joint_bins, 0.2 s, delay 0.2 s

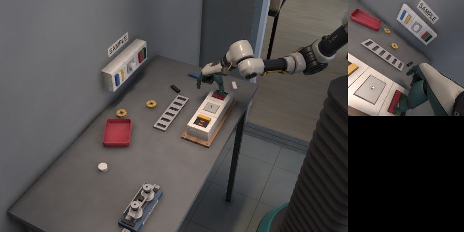R joints -1 30 109 2 -84 54, 416 -433 83, -1 2 -100, 69 -72 -2, 59, tips 15 -4 125, 15 96 126, 7 43 74, -10 40 66, -21 39 60. Torso joints 440. Base. Camera 919 647 1042, -23 -70 -68, -95 31 0

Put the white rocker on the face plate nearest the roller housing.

123 134 133 125 113 151 155 128 130 128 128 128 128 128 128 128 128 128 128 128 128 128 128 128 128 128
